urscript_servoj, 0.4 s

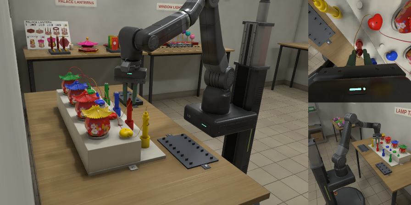R joints -20 38 70 -1 71 -38, 604 129 131, 2 -1 -100, 85 -52 2, 21. Torso joints 365. Base. Camera 977 973 460, -46 -82 -34, -88 48 5
servoj([-0.3562, 0.6690, 1.2243, -0.0195, 1.2386, -0.6575])
rq_move(206)
set_torso([0.365])
set_base([0.000, 0.000, 0.0000])

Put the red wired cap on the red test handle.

servoj([-0.3572, 0.6721, 1.2275, -0.0207, 1.2410, -0.6611])
rq_move(181)
set_torso([0.364])
